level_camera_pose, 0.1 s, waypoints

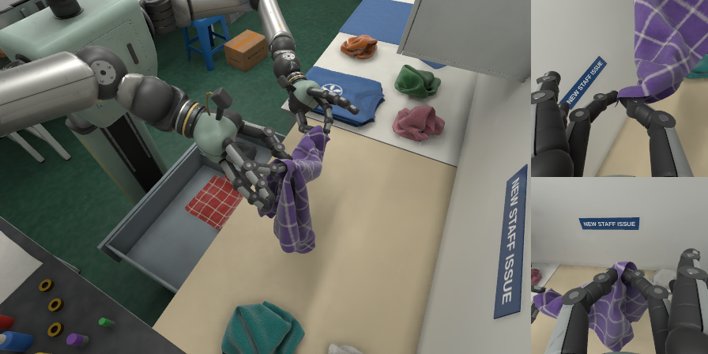R 7 370 299, 89 32 -32, -33 0 -94, 0, tips 0 -10 146, 23 85 143, 0 6 148, -23 77 145. L 111 474 476, 31 8 -95, -67 73 -16, 0, tips 0 9 146, 23 -81 144, 0 -7 148, -23 -78 145. Base. Camera 1592, -4 81 59, 100 4 0
R502592325589532468467500406000t500500500i500500500m500500500r500500500 L528619369531508405433573484000t500500500i500500500m500500500r500500500 B500500500

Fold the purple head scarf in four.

R502595324587536467465499406000t500526484i500504497m500460472 L528615370528512405436577491000t500473484m500540473 B500501499
